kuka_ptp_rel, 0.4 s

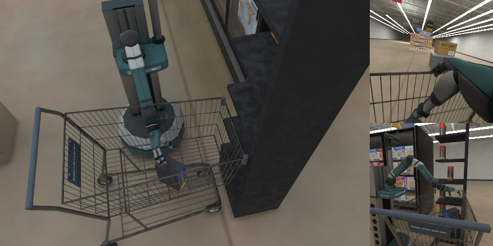R joints -4 42 98 -27 39, 772 81 933, 51 41 -75, 84 -44 32, 96, tips 15 -17 121, 21 97 126, 4 98 125. Torso joints 587. Camera 1494 83 2229, -57 8 -82, 20 98 -5

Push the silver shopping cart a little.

PTP_REL {A1 -0.66, A2 0.90, A3 -10.35, A4 13.74, A5 -14.70}
GRIP(67.5)
SET_thumb({thumb_x -0.1, thumb_y 11.8, thumb_z 1.7})
SET_index({index_x -0.1, index_y -17.2, index_z -0.3})
SET_middle({middle_x 0.1, middle_y -16.4, middle_z 0.3})
